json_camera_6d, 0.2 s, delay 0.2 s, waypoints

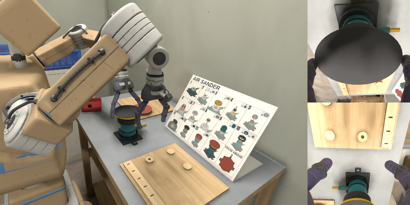R -6 70 697, -6 91 42, -83 18 -52, 84, tips 0 -51 146, 0 50 146. L -115 40 856, 15 98 13, 83 -19 52, 126, tips 0 75 146, 0 -74 147. Base. Camera 524, 5 -91 -41
{"right": {"position": [-0.006, 0.070, 0.697], "rotation": [0.548, 0.378, -0.746, -0.834, 0.183, -0.520], "gripper": 0.084, "thumb": [0.000, -0.051, 0.146], "index": [0.000, 0.050, 0.146]}, "left": {"position": [-0.115, 0.040, 0.856], "rotation": [-0.537, -0.030, 0.843, 0.830, -0.194, 0.522], "gripper": 0.126, "thumb": [0.000, 0.075, 0.146], "index": [0.000, -0.074, 0.147]}, "base": [0.000, 0.000, 0.000]}

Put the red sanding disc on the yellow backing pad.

{"right": {"position": [-0.007, 0.070, 0.697], "rotation": [0.545, 0.373, -0.751, -0.836, 0.181, -0.517], "gripper": 0.084, "thumb": [0.000, -0.051, 0.146], "index": [0.000, 0.050, 0.146]}, "left": {"position": [-0.112, 0.008, 0.854], "rotation": [-0.537, -0.032, 0.843, 0.831, -0.191, 0.523], "gripper": 0.126, "thumb": [0.000, 0.075, 0.146], "index": [0.000, -0.075, 0.147]}, "base": [0.000, 0.000, 0.000]}
